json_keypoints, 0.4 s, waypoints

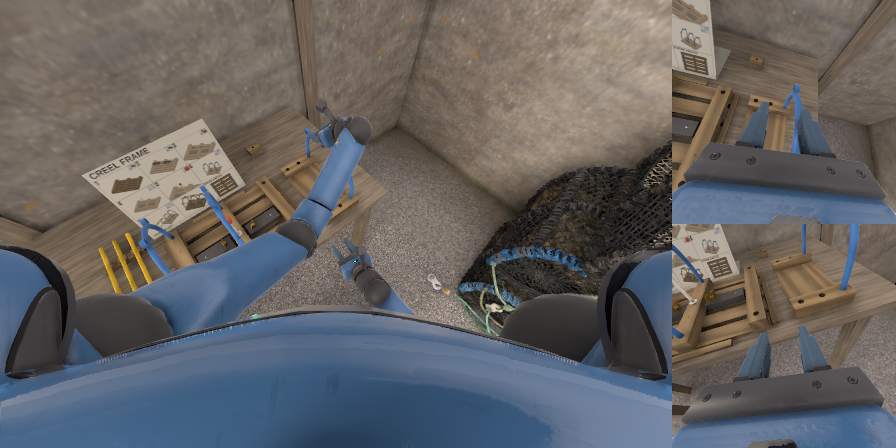R 394 -16 114, 79 45 -42, 50 -87 0, 40. L 721 57 313, 64 50 -59, 66 -75 7, 42. Base. Head 0 63. Camera 94 0 874, 45 0 -89, 0 -100 0
{"right": {"points": [299.3, -70.0, 164.0, 378.8, 10.2, 113.6, 408.7, -41.8, 113.7]}, "left": {"points": [644.4, -3.0, 383.7, 741.0, 33.7, 315.4, 700.3, 80.1, 310.8]}, "base": [0.0, 0.0, 0.000], "head": [0.002, 1.099]}

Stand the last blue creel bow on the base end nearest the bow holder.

{"right": {"points": [298.7, -69.8, 164.1, 378.2, 10.5, 113.8, 408.2, -41.5, 113.8]}, "left": {"points": [661.9, -46.2, 368.6, 757.7, -8.0, 299.9, 718.6, 39.9, 299.7]}, "base": [-0.1, 0.0, 0.000], "head": [0.000, 1.100]}
